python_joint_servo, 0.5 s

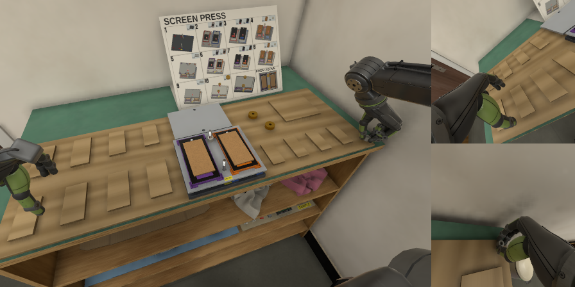R joints 122 73 -139 84 72 -96 128, 382 -608 22, 0 1 -100, -50 -87 0, 6, tips 16 36 124, 24 58 126, 6 56 125, -10 42 56, -22 42 51. L joints 103 65 -94 133 65 -79 71, 420 220 106, 0 0 -100, -100 0 0, 76, tips 15 -1 124, 24 -92 125, 7 -92 125, -10 -40 66, -22 -39 59. Torso joints 295. Base. Head -19 46. Camera 97 -28 465, 66 -22 -72, -32 -95 0
right.servo_j([2.136, 1.270, -2.423, 1.465, 1.258, -1.681, 2.235])
right.gripper.move(0.006)
right.move_thumb(0.016, 0.036, 0.124)
right.move_index(0.024, 0.058, 0.126)
right.move_middle(0.006, 0.056, 0.125)
right.move_ring(-0.010, 0.042, 0.056)
right.move_little(-0.022, 0.042, 0.051)
left.servo_j([1.798, 1.142, -1.633, 2.328, 1.131, -1.379, 1.236])
left.gripper.move(0.076)
left.move_thumb(0.015, -0.001, 0.124)
left.move_index(0.024, -0.092, 0.125)
left.move_middle(0.007, -0.092, 0.125)
left.move_ring(-0.010, -0.040, 0.066)
left.move_little(-0.022, -0.039, 0.059)
torso.move(0.295)
base.move(0.000, 0.000, 0.000)
head.move(-0.330, 0.801)

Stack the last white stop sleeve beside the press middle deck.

right.servo_j([2.144, 1.299, -2.306, 1.474, 1.219, -1.793, 2.181])
right.gripper.move(0.000)
right.move_thumb(0.014, 0.044, 0.121)
right.move_index(0.023, 0.052, 0.123)
right.move_middle(0.006, 0.051, 0.122)
right.move_ring(-0.010, 0.044, 0.056)
right.move_little(-0.021, 0.041, 0.052)
left.servo_j([1.797, 1.142, -1.633, 2.329, 1.130, -1.378, 1.236])
left.move_ring(-0.010, -0.040, 0.065)
left.move_little(-0.021, -0.039, 0.059)
